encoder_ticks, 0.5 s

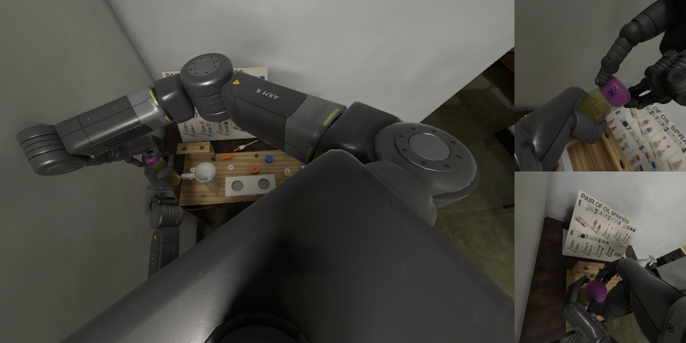R joints 82 -11 -94 70 61 -116 143, 449 70 998, 2 0 -100, 43 -90 0, 39, tips 14 19 124, 24 73 125, 7 73 125, -10 40 61, -21 39 55. L joints -3 9 -27 100 -48 -18 139, 481 36 919, 62 -77 -15, -78 -62 0, 0, tips 15 -39 121, 21 -52 123, 5 -46 121, -12 -47 120, -27 -63 109. Torso joints 382. Base. Head -36 64. Camera 41 -35 1453, 35 -26 -90, -59 -81 0
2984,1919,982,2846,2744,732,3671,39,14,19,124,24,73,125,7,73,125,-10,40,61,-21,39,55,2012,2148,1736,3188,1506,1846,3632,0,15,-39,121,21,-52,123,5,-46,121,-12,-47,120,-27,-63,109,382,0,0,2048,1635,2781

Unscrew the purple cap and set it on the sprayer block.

3001,1943,962,2904,2732,769,3615,25,15,28,123,24,68,124,6,69,124,-10,41,57,-21,41,52,2014,2152,1732,3192,1511,1839,3629,0,16,-57,114,20,-42,120,5,-46,120,-12,-45,119,-26,-62,108,382,0,0,2048,1637,2780
